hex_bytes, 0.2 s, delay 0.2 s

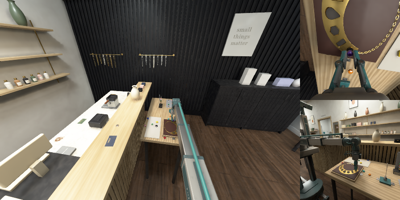R 263 737 876, 0 100 0, -100 0 -9, 17. Camera 795, 0 49 87, 100 0 0

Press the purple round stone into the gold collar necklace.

7FD80C833800800800FFF
